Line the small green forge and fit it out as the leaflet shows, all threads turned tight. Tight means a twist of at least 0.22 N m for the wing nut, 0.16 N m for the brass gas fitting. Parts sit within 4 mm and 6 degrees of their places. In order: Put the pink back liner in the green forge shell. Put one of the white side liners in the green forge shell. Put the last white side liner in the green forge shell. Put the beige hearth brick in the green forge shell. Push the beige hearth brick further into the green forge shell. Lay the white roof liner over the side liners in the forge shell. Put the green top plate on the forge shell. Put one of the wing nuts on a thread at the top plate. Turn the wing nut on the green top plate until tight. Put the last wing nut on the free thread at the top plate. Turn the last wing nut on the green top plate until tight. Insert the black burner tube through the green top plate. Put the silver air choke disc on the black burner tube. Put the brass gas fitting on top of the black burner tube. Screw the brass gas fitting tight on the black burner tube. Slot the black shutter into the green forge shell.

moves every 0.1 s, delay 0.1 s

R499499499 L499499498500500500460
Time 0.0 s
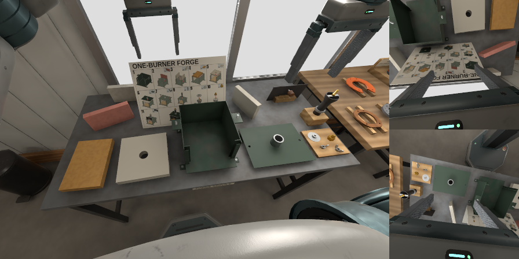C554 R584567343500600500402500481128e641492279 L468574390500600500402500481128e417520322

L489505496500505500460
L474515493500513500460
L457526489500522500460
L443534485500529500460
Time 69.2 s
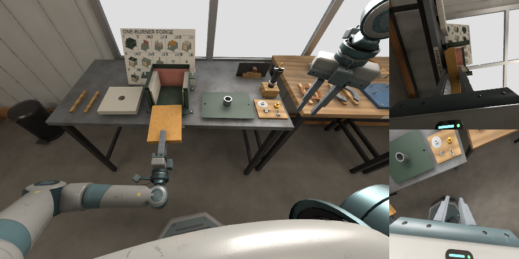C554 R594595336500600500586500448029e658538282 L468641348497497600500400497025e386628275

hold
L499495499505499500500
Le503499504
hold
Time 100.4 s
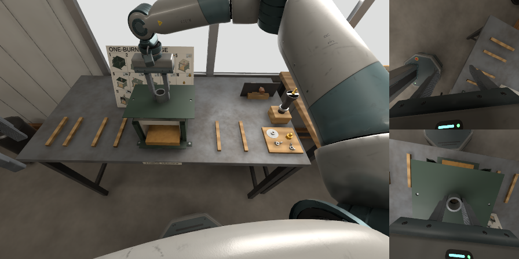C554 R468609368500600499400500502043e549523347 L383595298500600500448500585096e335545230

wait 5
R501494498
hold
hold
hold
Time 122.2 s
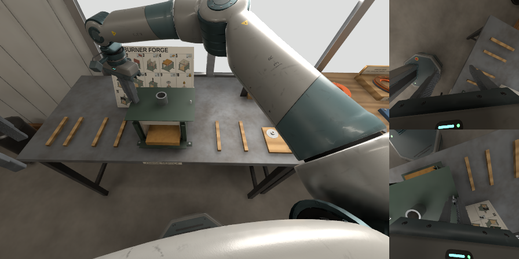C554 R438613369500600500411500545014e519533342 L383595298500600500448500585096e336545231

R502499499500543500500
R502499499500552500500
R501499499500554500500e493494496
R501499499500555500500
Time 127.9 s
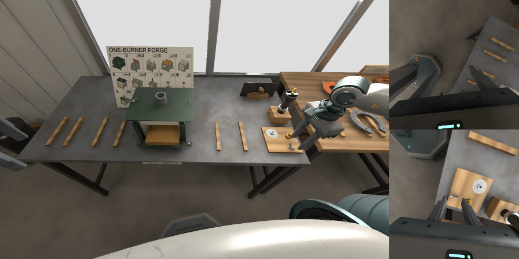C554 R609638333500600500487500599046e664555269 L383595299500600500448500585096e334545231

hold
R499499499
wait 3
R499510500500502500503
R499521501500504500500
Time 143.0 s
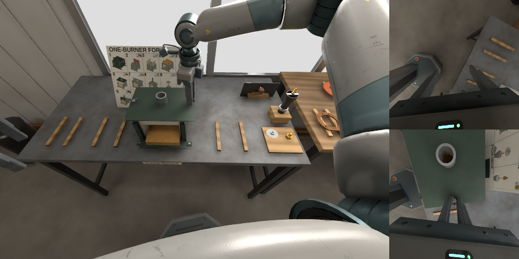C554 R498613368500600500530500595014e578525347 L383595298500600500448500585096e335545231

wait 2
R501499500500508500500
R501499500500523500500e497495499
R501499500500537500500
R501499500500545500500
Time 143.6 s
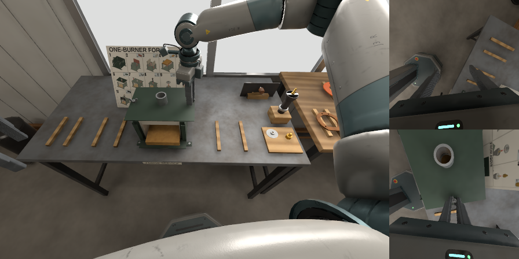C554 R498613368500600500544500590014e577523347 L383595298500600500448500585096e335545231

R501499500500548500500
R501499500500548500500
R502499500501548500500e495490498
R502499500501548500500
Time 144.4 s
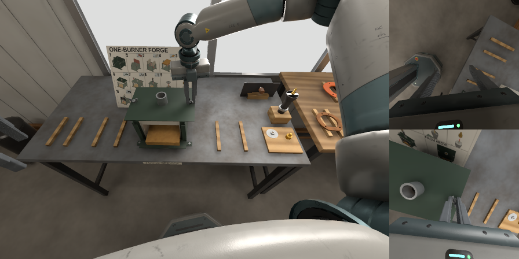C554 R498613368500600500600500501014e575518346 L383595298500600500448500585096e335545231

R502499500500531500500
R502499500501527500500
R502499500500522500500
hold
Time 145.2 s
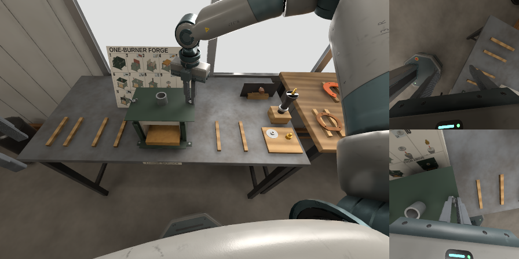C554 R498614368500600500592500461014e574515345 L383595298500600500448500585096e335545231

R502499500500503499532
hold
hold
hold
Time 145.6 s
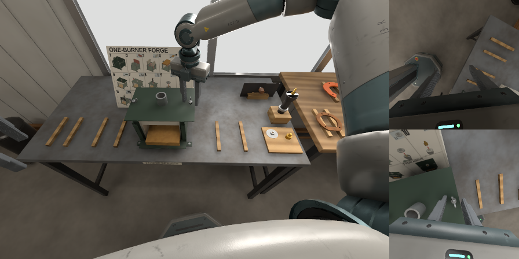C554 R498614368500600500591500460046e574515345 L383595298500600500448500585096e335545231

R501491499
R501477499
R509467500501503501500
R525465501500509501500
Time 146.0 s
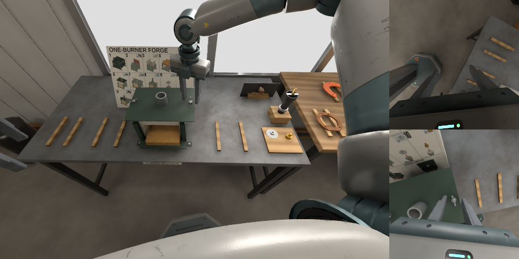C554 R498608368500600500591500459046e575512343 L383595298500600500448500585096e335545230

R546470504500515500500
R565475506500520500500
R577481507500523500500e561490476
R582484508500524500500e564495473
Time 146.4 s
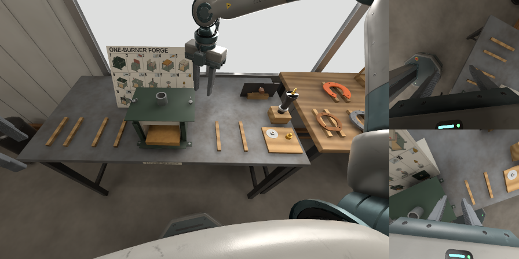C554 R517599370500600500581500441046e592507337 L383595298500600500448500585096e335545230

R584488508500525500500e562499471
R584491508500525500500e565514472
R584494508499525499500e562520472
R585496508499525499500e558523471
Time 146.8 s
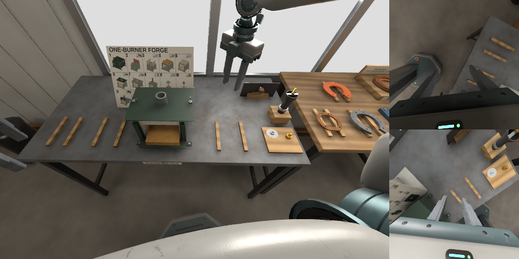C554 R545595373499600500560501420046e615510327 L383595298500600500448500585096e335545231

R585498508500524499500e555528470
R585500508500524499500e551529469
R584503508500525499500e545527469
R584506508500525499500e540527470
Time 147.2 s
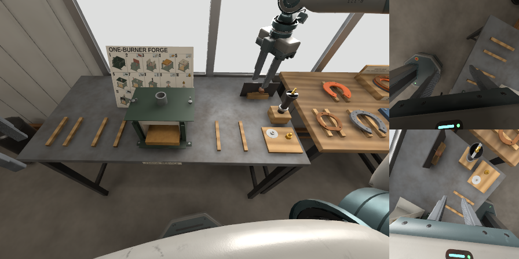C554 R573595376499600500534500406046e633519316 L383594298500600500448500585096e335545231

R582509508500525499500e535531473
R579512507500523500500e530529475
R571514506500521499500e523524479
R559514505500518499500e516514483
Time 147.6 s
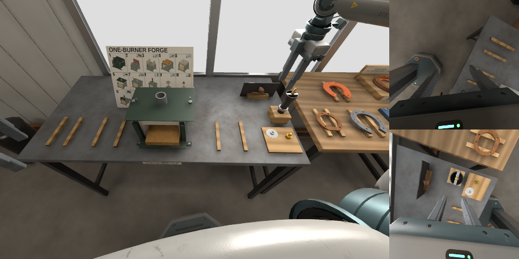C554 R600599379499600500507500400046e644528306 L383595298500600500448500585096e334545231

R541511504500513499500e509511491
R522506502e504505496
hold
hold
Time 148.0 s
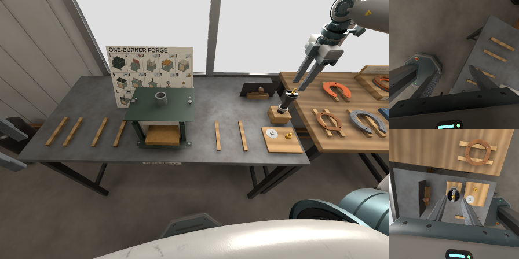C554 R610602380500600500496500400046e647531303 L383595298500600500448500585096e334545231

R500499499
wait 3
R499499499
R498499499
hold
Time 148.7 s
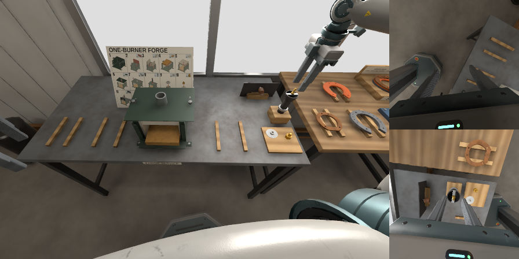C554 R610602380500600500496500400046e647531303 L383595298500600500448500585096e335545231

hold
hold
hold
R500512500500499500521
R500525500500498500500
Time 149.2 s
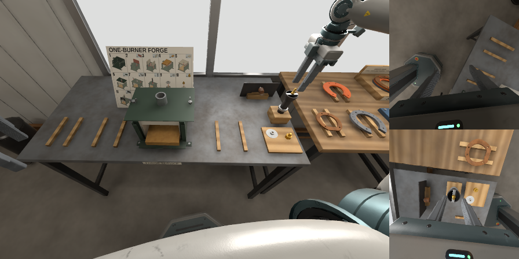C554 R610603380500600500496500400046e647532303 L383595298500600500448500585096e335545231

R500533500
R500533500
R500529500501499500500e500515504
R500526499
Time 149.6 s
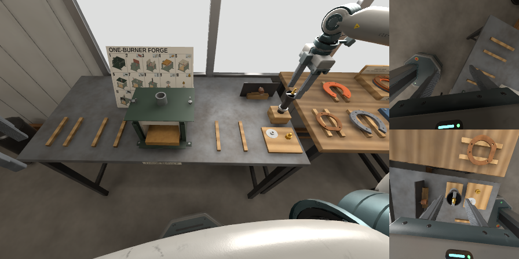C554 R610613380500600499498499400067e647535305 L383595298500600500448500585096e335545231

R500518499
R500509499
hold
hold
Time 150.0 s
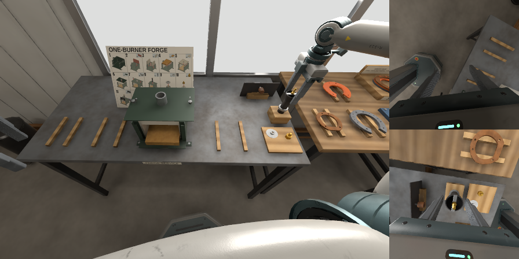C554 R610619380500600500498500400067e647538305 L383594298500600500448500585096e334545231

hold
R500499499500500500460
R500499499500500500460
R500499499500500500460
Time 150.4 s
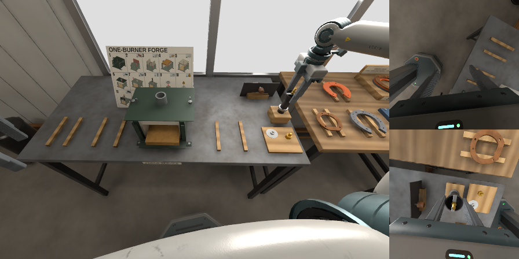C554 R610619380500600500498500400051e647538305 L383595298500600500448500585096e335545231

R500499499500500500490
R500499499500500500490
R500499499500500500490
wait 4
R500487499
R500475499
R499463499
R497460498
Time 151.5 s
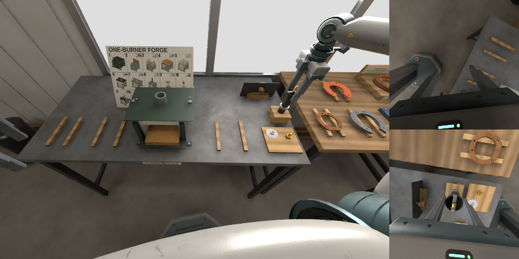C554 R610613380500600500498500400051e647536304 L383594298500600500448500585096e334545230

R482464497
R465470496
R446473495e482481519
R434472494e476476524
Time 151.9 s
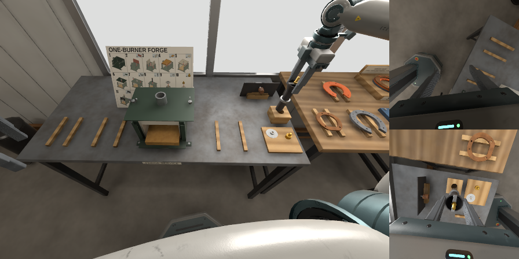C554 R600603380500600500498500400051e644532307 L383594298500600500448500585096e334545231

R427470493
R424470492
R425470492
R425471492e459473530
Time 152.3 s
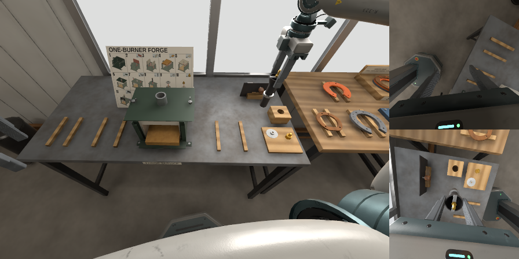C554 R576594378501600500498500400051e635524316 L383595298500600500448500585096e335545231

R425471492e455472530
R425471492e452472529
R424471492e448473528
R424472492e445474526
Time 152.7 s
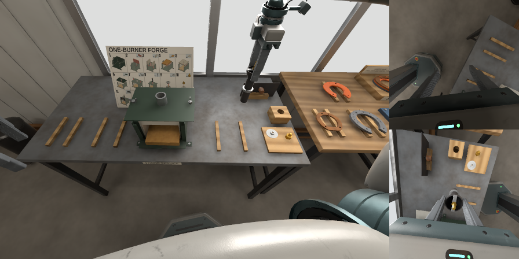C554 R550585375501600500498500400051e619514326 L383595298500600500448500585096e335545230

R424472492e442476524
R425472492e440477522
R425473492e437478519
R425474492e435480516
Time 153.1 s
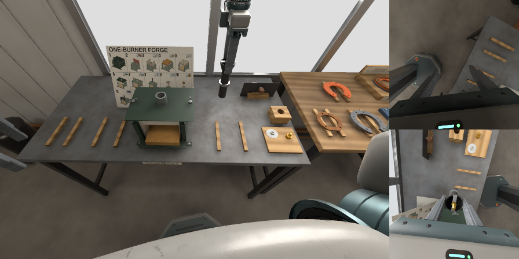C554 R524576373501600500498500400051e599506333 L383595298500600500448500585096e335545230

R425475492e433482514
R424476492e431484511
R424477492e429487508
R424479492e427490505
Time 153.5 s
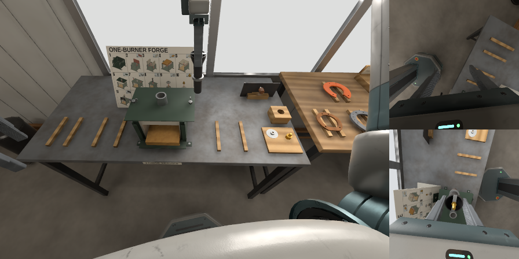C554 R498568371501600500498500400051e576500337 L383595298500600500448500585096e335545230

R426482492e428494502
R431487493e431498500
R443496494e443504500
R457504495e456506500
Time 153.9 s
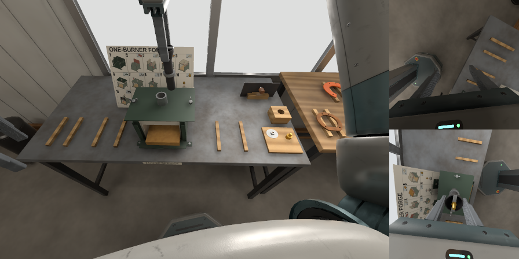C554 R474564369501600500498500400051e554498338 L383595298500600500448500585096e335545231

R476506497
hold
hold
hold
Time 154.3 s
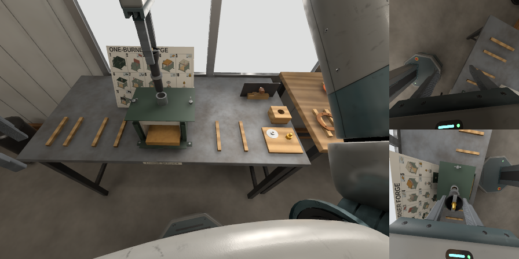C554 R468566369500600500498500400051e548499338 L383595298500600500448500585096e335545231

hold
hold
hold
hold
R503498499
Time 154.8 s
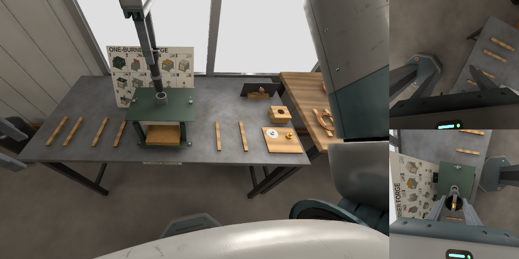C554 R468566369500600500498500400051e548499338 L383595298500600500448500585096e335545230

hold
hold
hold
hold
R502506498
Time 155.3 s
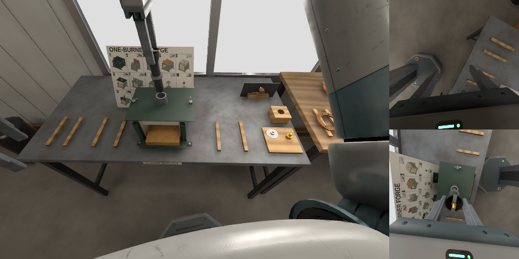C554 R468566369500600500498500400051e548499338 L383595298500600500448500585096e335545230

R502514497
R502516497
R501512498
R501508499
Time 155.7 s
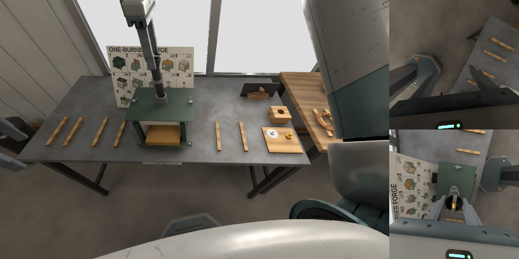C554 R468571368500600500498500400051e549501339 L383595298500600500448500585096e335545230

R501506499
hold
hold
hold
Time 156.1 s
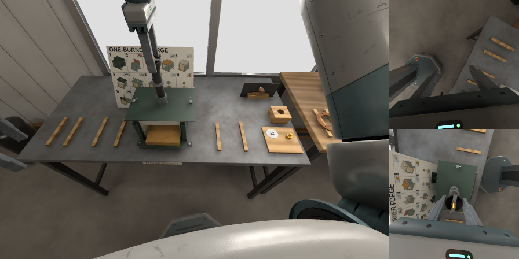C554 R468573368500600500498500400051e549502339 L383595298500600500448500585096e335545230

hold
R501509499
R501521499
R502530499
R502531499
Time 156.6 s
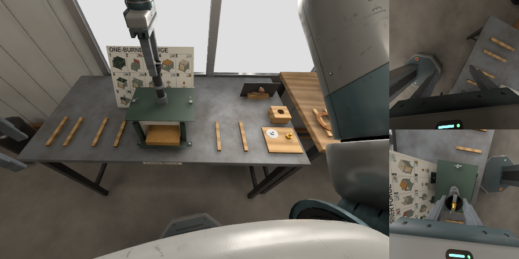C554 R468579368500600501498501400051e549505341 L383595298500600500448500585096e335545231

R502524498
R501515498
R501508498
R501506499
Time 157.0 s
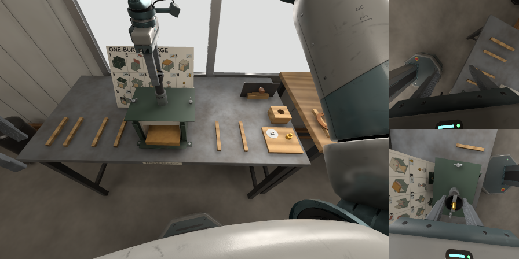C554 R468587368500600500498500400051e549508342 L383595298500600500448500585096e335545230

hold
R502501499
hold
hold
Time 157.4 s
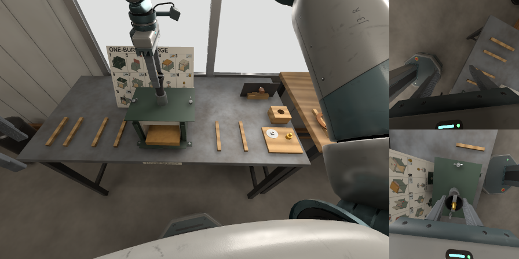C554 R468588368500600501498501400051e549509343 L383595298500600500448500585096e335545231

R501500499500500500516
hold
hold
hold
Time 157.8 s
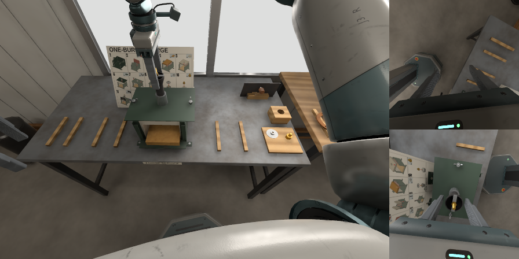C554 R468588368500600501498501400067e549509343 L383595298500600500448500585096e335545231

R502496499
R502482499
R502465499
R501453499
R504452498500499500500
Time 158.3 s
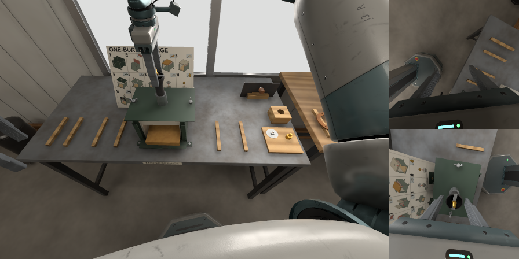C554 R468581368500600500498500400067e549505341 L383595298500600500448500585096e335545230

R519471496500492500500
R539496494500483500500
R559517493500475500500
R572526492500469500500
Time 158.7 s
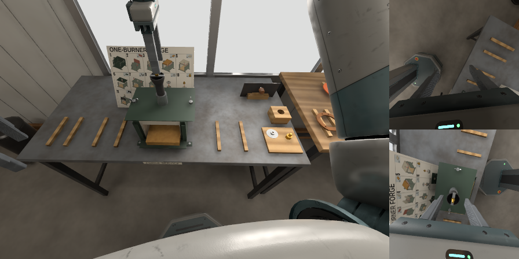C554 R476573367500600501510501400067e560503341 L384595298500600500448500585096e336545231

R577530490500466500500
R578531489500464500500
R577533489500464500500
R577534489499464499500
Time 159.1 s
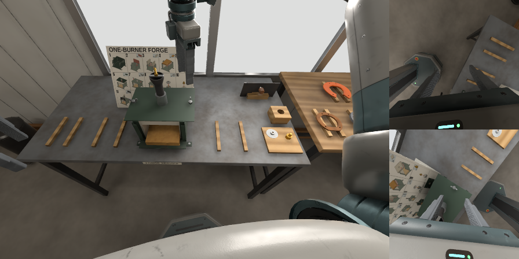C554 R500584364499600501548501412067e586511340 L383595298500600500448500585096e335545230

R578535489499465499500e571530485
R578536489499465499500e569530480
R577536490500465499500
R576537490500464499500
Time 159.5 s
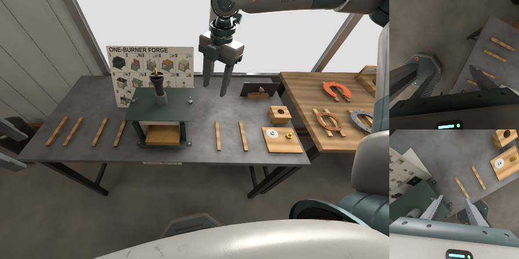C554 R526596361499600500579501439067e611521334 L383595298500600500448500585096e335545230

R575539490500464499500
R575540490500464499500
R574541490500464500500e555533460
R573542490500464500500e551531457
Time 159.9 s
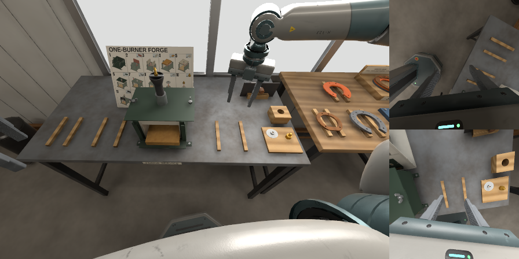C554 R551609358499600500597501477067e632533322 L383595298500600500448500585096e335545230

R572543490500464500500e548529454
R570545490501464499500e541528455
R568545491501465499500
R563545491501467499500
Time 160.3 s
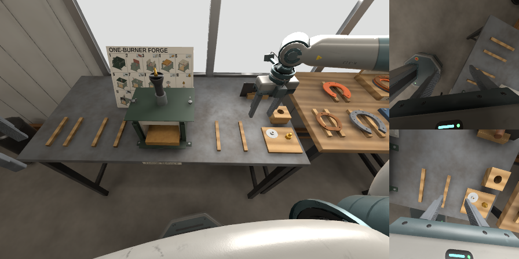C554 R576624355499600500598501519067e647543306 L383595298500600500448500585096e335545231

R553539493500472499500
R542533494500477499500
R526520496500485499500
hold
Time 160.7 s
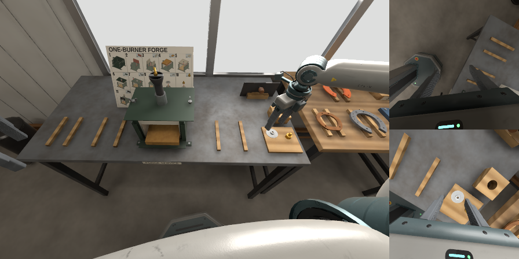C554 R593637353500600500587501549067e653549296 L383594299500600500448500585096e334545231

R504502499
hold
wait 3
R499499499
hold
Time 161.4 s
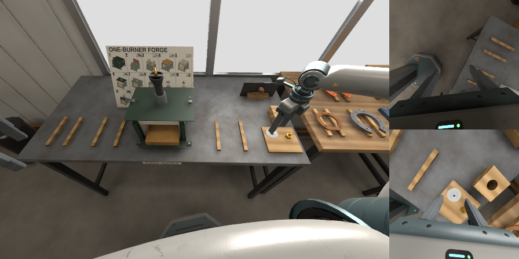C554 R595639353500600500585500552067e654549296 L383594299500600500448500585096e335545231

hold
R499499499
hold
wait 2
R500510500500500500467
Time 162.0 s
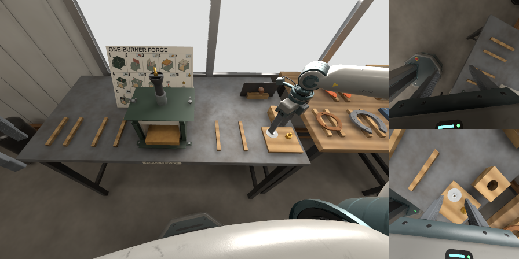C554 R594639352500600500585500552067e654549296 L383594299500600500448500585096e335545231

R500521501
R500528501
R500526501
R500518500
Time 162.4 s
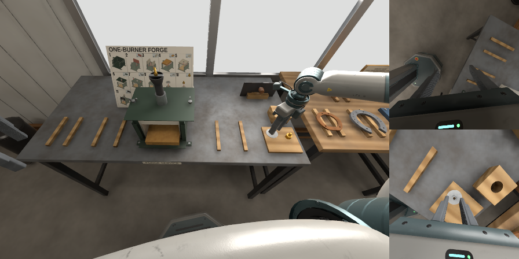C554 R594647353500600499585500552034e652551298 L383594298500600500448500585096e335545231

hold
hold
hold
hold
R500499499501500500466
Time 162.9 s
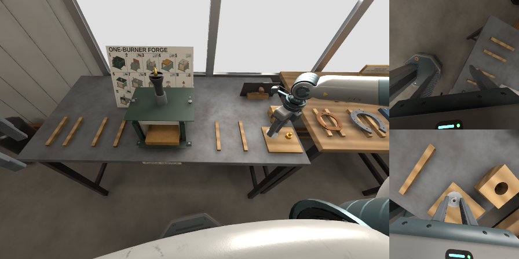C554 R594649353500600500585500552034e652552298 L383594298500600500448500585096e335545231

hold
hold
hold
hold
